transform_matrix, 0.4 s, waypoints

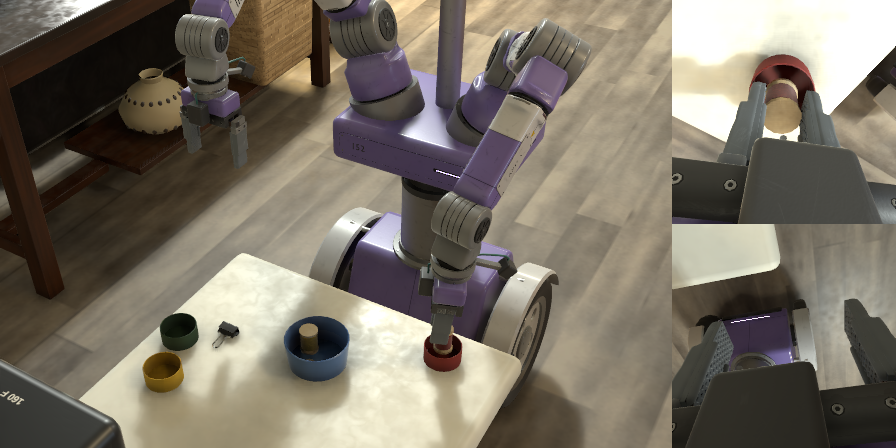R 488 -217 235, 0 0 -100, 0 -100 0, 94. L 541 263 69, 4 -9 -100, -91 -42 0, 30. Camera 1503 681 1059, -68 -43 -60, -52 85 -2
right matrix: 1.000 0.000 0.000 0.488 0.000 -1.000 0.000 -0.217 0.000 0.000 -1.000 0.235; gripper: 0.094
left matrix: 0.420 -0.907 0.039 0.541 -0.902 -0.422 -0.090 0.263 0.099 0.002 -0.995 0.069; gripper: 0.030

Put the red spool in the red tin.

right matrix: 1.000 0.000 0.000 0.487 0.000 -1.000 0.000 -0.217 0.000 0.000 -1.000 0.235
left matrix: 0.421 -0.906 0.042 0.541 -0.901 -0.423 -0.091 0.264 0.100 0.001 -0.995 0.048; gripper: 0.021
